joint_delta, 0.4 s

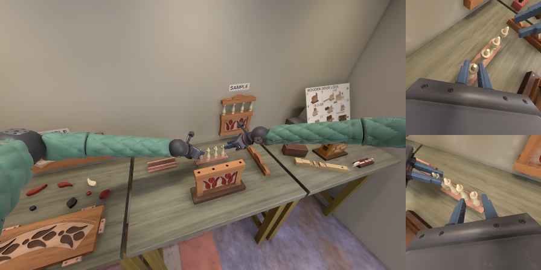R joints 94 61 -118 111 -101 17 4, 792 -244 124, 49 58 -65, 77 -64 0, 37. L joints 84 32 -107 107 -145 32 57, 788 -84 93, 49 -59 -64, -77 -64 0, 19. Torso joints 709. Camera 152 -14 684, 80 -10 -59, -13 -99 0

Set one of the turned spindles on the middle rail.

R501501500500501501499500 L542508497532541510490481 T499
